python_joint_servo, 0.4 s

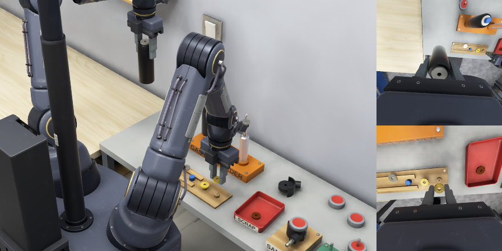R joints -34 41 -24 115 -7 32 20, 400 -114 84, 0 0 -100, 0 -100 0, 26. L joints -14 13 -5 86 -19 85 11, 443 236 353, 0 -1 -100, -1 -100 1, 50. Torso joints 540. Base. Camera -648 -991 1240, 59 56 -58, 70 -72 1
right.servo_j([-0.594, 0.714, -0.427, 2.011, -0.118, 0.552, 0.357])
right.gripper.move(0.026)
left.servo_j([-0.236, 0.231, -0.083, 1.495, -0.324, 1.476, 0.189])
left.gripper.move(0.050)
torso.move(0.540)
base.move(0.000, 0.000, 0.000)

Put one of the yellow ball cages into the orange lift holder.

right.servo_j([-0.704, 0.502, -0.464, 1.923, -0.154, 0.867, 0.389])
right.gripper.move(0.000)
left.servo_j([-0.237, 0.232, -0.083, 1.492, -0.324, 1.478, 0.189])
left.gripper.move(0.040)
